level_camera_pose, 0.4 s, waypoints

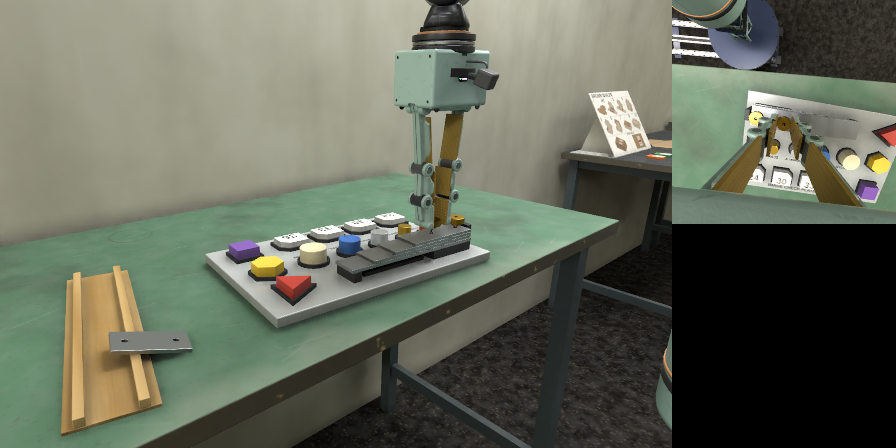R 155 211 720, 0 100 0, -81 0 -59, 26. Base. Camera 1153, 0 31 95, 100 0 0
R539553430500600500419500441026 B500500500

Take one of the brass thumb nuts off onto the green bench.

R539547431500600500415500448015
